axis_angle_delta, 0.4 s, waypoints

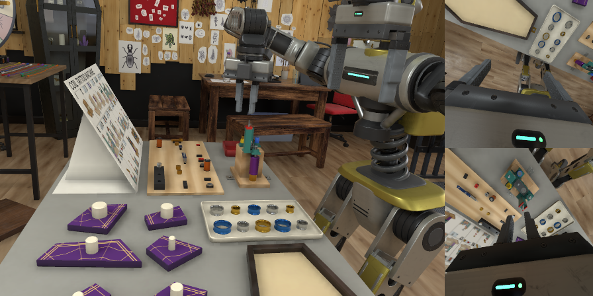R 345 -124 208, 0 0 -100, -74 67 0, 24. L 328 252 319, 0 0 -100, 0 -100 0, 110. Base. Camera 728 706 383, -35 -89 -30, -94 35 7

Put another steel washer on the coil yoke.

right position: 8.0 2.7 -5.4; rotation: -0.01 0.00 -1.00 24.8
left position: 0.0 0.0 0.0
base: 0.0 0.0 0.0
